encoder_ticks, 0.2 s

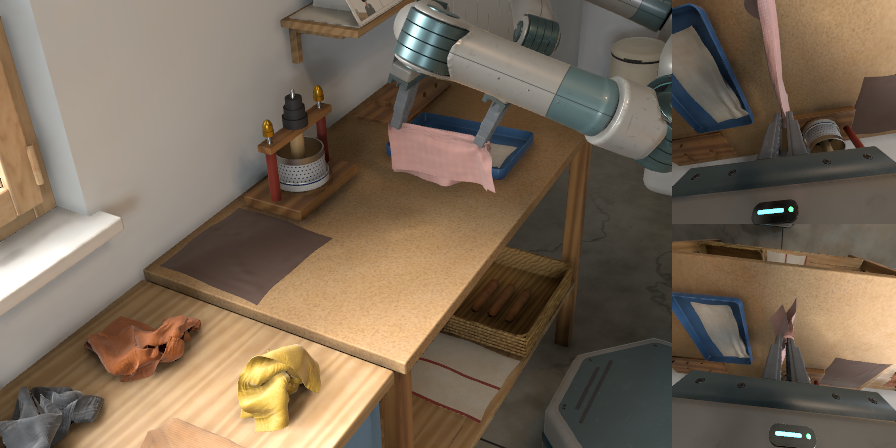R joints 112 -5 -91 114 -92 91 -57, 447 138 176, 41 -2 -91, 5 100 0, 8. L joints 120 29 -115 106 96 -68 70, 649 128 173, 30 -1 -95, 5 100 0, 9. Torso joints 599. Base. Camera -173 1593 990, 48 -69 -54, -85 -53 -7
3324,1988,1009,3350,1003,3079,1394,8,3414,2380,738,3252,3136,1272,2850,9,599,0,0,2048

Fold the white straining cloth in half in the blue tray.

3319,2060,1003,3405,991,3073,1368,5,3399,2317,751,3199,3139,1269,2875,4,599,0,0,2048
